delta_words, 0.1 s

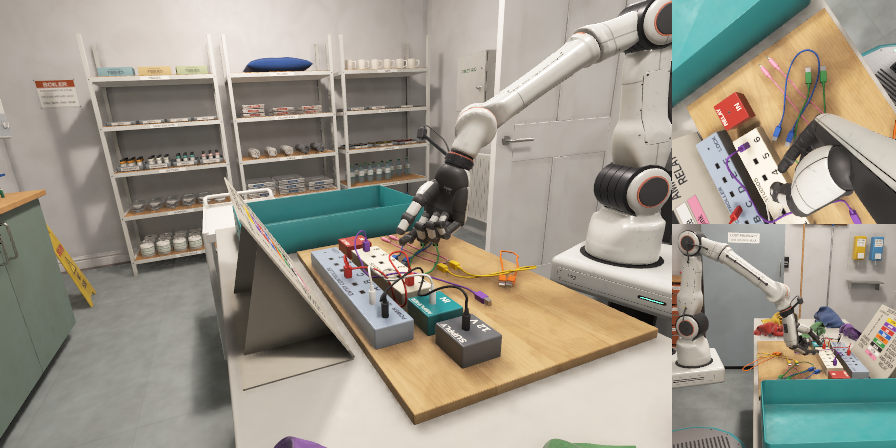R 142 273 802, -74 47 -48, 24 85 47, 6, tips 21 47 176, 22 86 178, 9 62 106, -14 57 94, -31 56 84. Base. Camera 388, -2 29 96, 100 6 0

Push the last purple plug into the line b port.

R right 1 near 11 tipaway 9 ccw 9 tipleft 5 close 1t500500500i500500500m500500500r500500500l500500499 B500500500
